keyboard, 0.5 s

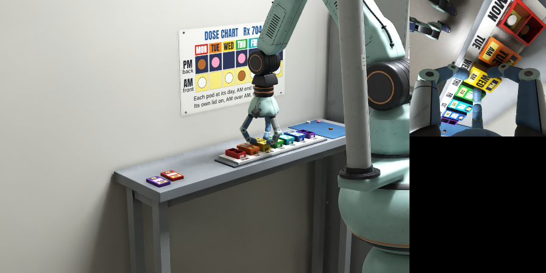R 170 529 1760, 0 100 0, -64 0 77, 38, tips 0 -25 132, 24 13 133, -25 13 133. Base. Camera 1416, 0 28 96, 100 2 0

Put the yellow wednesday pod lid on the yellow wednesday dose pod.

> f3 x15
